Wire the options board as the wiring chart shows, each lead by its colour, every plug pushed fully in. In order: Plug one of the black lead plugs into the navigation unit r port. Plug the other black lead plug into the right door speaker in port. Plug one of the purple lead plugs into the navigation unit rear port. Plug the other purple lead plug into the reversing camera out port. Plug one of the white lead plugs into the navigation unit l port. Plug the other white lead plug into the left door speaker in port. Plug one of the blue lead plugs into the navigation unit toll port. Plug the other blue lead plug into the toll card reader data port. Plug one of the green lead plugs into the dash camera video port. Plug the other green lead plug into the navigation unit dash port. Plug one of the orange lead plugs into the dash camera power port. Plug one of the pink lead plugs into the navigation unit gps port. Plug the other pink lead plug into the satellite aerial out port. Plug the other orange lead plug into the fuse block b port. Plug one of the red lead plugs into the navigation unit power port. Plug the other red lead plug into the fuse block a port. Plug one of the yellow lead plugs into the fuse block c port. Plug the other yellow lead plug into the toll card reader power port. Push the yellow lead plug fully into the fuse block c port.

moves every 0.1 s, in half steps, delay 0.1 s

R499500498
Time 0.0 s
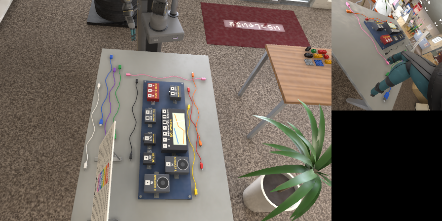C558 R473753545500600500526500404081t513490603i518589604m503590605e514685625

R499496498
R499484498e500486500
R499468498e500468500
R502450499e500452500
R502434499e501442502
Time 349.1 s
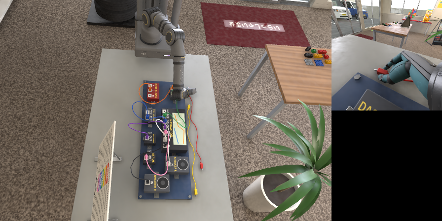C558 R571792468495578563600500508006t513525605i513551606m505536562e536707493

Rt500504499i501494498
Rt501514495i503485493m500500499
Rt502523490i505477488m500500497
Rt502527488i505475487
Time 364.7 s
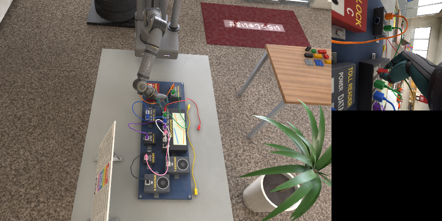C558 R529772418532578446585501552002t513530604i513549605m506538552e511691490

R493520494i507470483
R493522494
R493522494
R494524496
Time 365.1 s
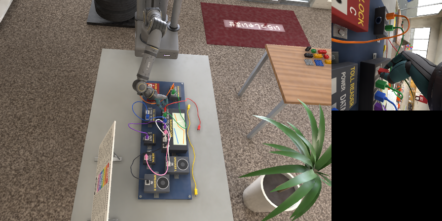C558 R529774418533578446585500552001t512531603i513550605m506538552e511692489

hold
R494514496499502503500t506527486
R496514495
hold
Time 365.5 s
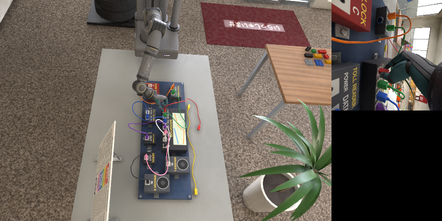C558 R529775417533578446585500552001t512531603i513551605m506538552e510693489

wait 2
R497508499t503514494i503483493
R500504500t499500500i500499500
Rt500499500i500501500
R500502500500500500500t501498500i500501500
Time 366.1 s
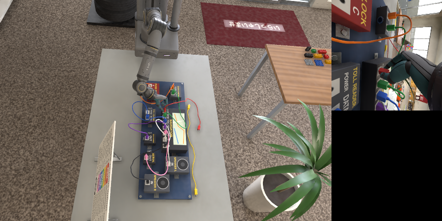C558 R529775418532578446586501551002t511531603i513552605m506538552e511693489

Rt501498500i500501500
R500498500t501497500i500501500
Ri500501499
R499496503
R491478515i500501500
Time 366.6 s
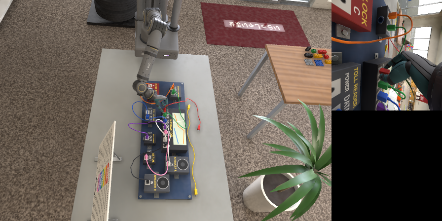C558 R529775417532578446586501551007t512527603i513555605m506538552e511692489

R481458530t500498500m500499503
R474436544500504496500t500498501m500498506
R471418554502510490500t500494501i500503500m500498506
R479404555506522478500i500503500m500500503
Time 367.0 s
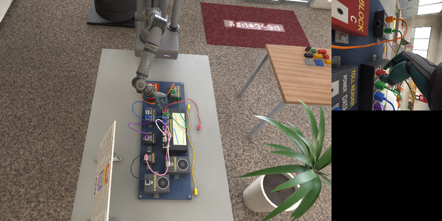C558 R528772420532578445586501551008t512526603i513556605m506537554e511688492

R486392552510536467500i500503500m500502504
R497390547510546458500m500501503
R503392540511550451500m500501503
R508400534510552448500
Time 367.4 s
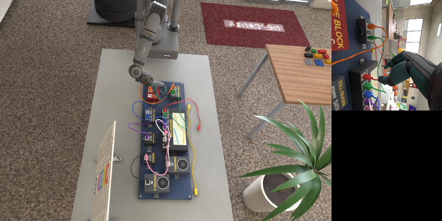C558 R524758428533575443591491541015t512521604i513559605m506536560e508675501

R510404528511552445500m500500501
R511410524509552446500
R512414521509552446500
R514418518508550444500
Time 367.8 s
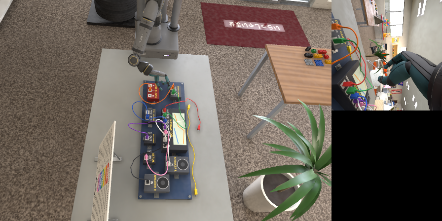C558 R526743433536569437592465514016t512520604i513559605m506537562e506665512

R515420515507548442500
R518424512506546440500
R520430506506546440500
R524436500506544438500
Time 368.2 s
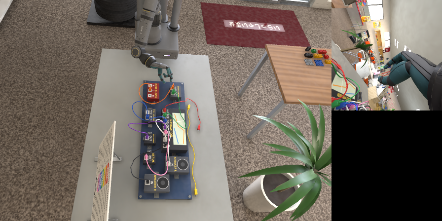C558 R529728435538560430576437487015t512520604i513559605m506537562e505660522

R526442495507544438500
R527450488507542436500
R529458481508540435500
R532470473508540435500
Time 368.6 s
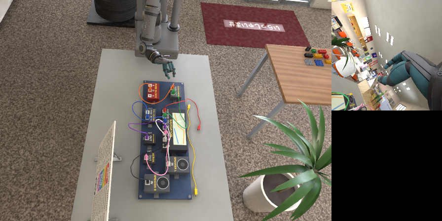C558 R533719435539550423548417470015t512520604i513559605m506537562e505657528

R536480467509540437500
R538492457511540436500
R541504449511540436500
R544518441511542436500e554532443
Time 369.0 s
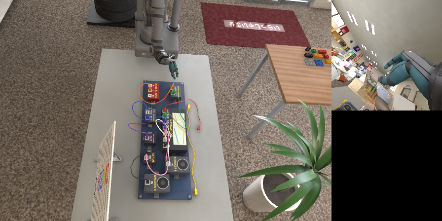C558 R537715431538542418516409461015t512520604i513559605m506537562e509658526

R548528435509544437500
R550540430508544439500
R552550425506546438500
R550560421504546439500
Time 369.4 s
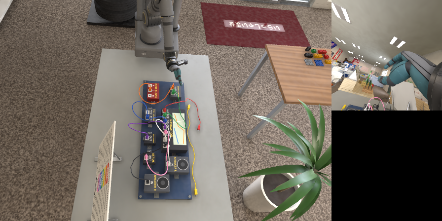C558 R544717421532534412473414457016t512520604i513559605m506537562e517663517

R549566419501546438500
R547574418498544437500
R545578419496540441500
R537572431494534448500
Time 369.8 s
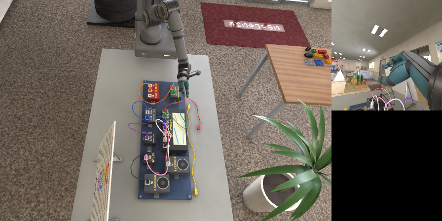C558 R552726408521526406439428467016t512520604i513559605m506537562e526676504

R528562444494528457500
R515540465
R506522480497510484500
hold
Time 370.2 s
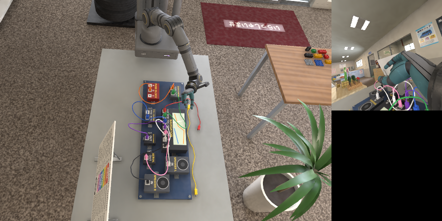C558 R557735400511520403420444479016t512520604i513559605m506537562e533693496

hold
hold
hold
hold
B505507500
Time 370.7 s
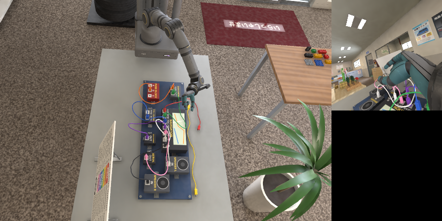C558 R557737398510519402417447482016t512520604i513559605m506537562e533695495

B514519500
B524532501
B531541501
B534546501
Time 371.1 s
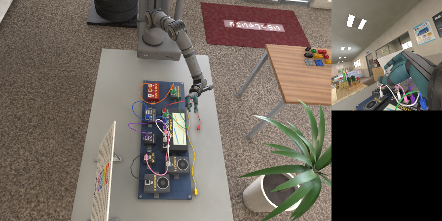C558 R563736394510519402417447481016t512520604i513559605m506537562e540695490

B533546501
B529540501
B522529501
B512516500
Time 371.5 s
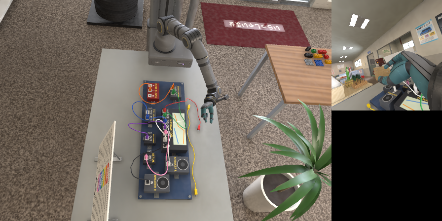C558 R583737380510519402417447481016t512520604i513559605m506537562e558695478

hold
hold
hold
hold
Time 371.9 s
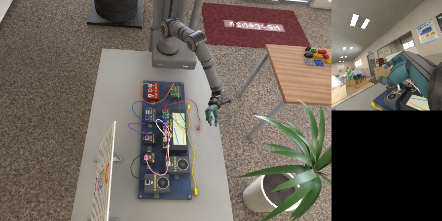C558 R586736378510519402417447481016t512520604i513559605m506537562e562695475

hold
hold
R500522524509508490500
R500546548517516479500
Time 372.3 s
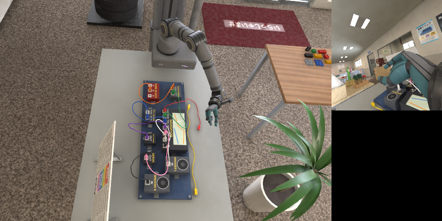C558 R586737378510519402417447481016t512520604i513559605m506537562e562695475

R504574577526528469500
R504592592531536462500
R504602603533542457500
R504608608533546455500
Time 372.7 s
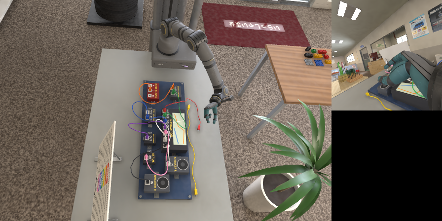C558 R587745386503528404410460486016t512520604i513559605m506537562e563695475

R505608609533550455500
R506608607533552455500
R504606603531554456500
R503602595530552458500
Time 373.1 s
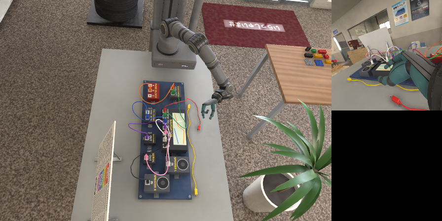C558 R587762402489544411402483503016t512520604i513559605m506537562e565699475

R501598572522540471500
R501588546515526480500
R499564522
hold
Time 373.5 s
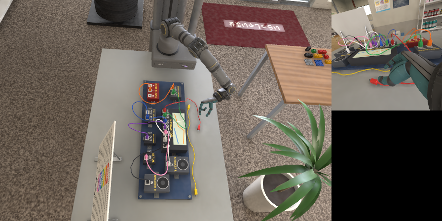C558 R588777415479557421403499524016t512520604i513559605m506537562e567706474

hold
R498504501
hold
hold
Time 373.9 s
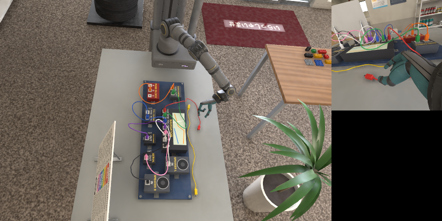C558 R588782416479559422404500527016t512520604i513559605m506537562e567709474

hold
R491510475
R484522450
R477536429503500501500
R477542423
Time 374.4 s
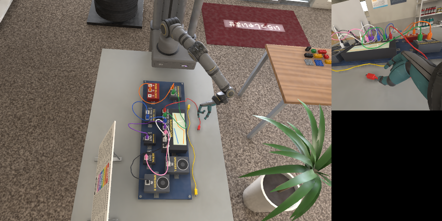C558 R587784412478559422404500527016t512520604i513559605m506537562e567711473

R480544435
R484542450
R492530471500498500500
hold
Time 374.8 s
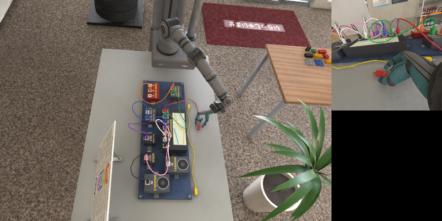C558 R584790403478560423404499527016t512520604i513559605m506537562e568721473

R498506495
Rt500502501i500497500
Rt500504501i500495500
Rt500504500i500495500
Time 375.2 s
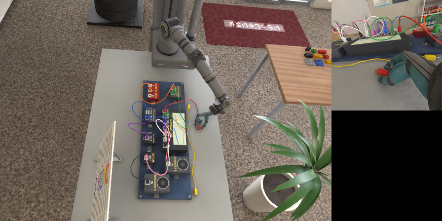C558 R584792401478560423404499527014t513521605i513558605m506537562e568724473

Rt500506500i500495500
Rt499506500i500495500
Rt499505500i500494500
Rt499506500i501494500
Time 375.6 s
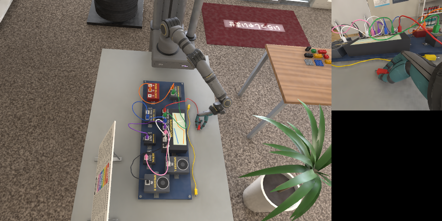C558 R584792401478560423404499526005t513526605i513552606m506537562e568724473

Rt499503499i500498499
Rt500512496i502489496m500500499
Rt501521491i503480491m500500497
Rt501517494i503485494
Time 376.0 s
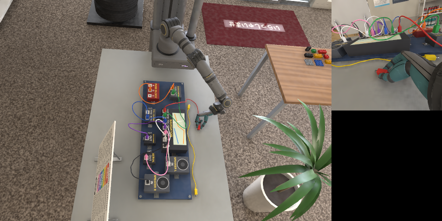C558 R584792401478560423404499526003t514528605i513550605m506537562e568724473

Rt500511496i498488495m500500497
Rt502512496i494486494m500500497
Rt504514495i500483493
Rt503513495i502485494m500500497
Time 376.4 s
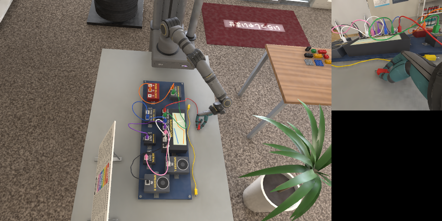C558 R584792401478560423404499527002t513529604i513550605m506537557e568724473

Rt502511496i502488495
Ri501488496m500500498
Rt501512496m500500498
hold
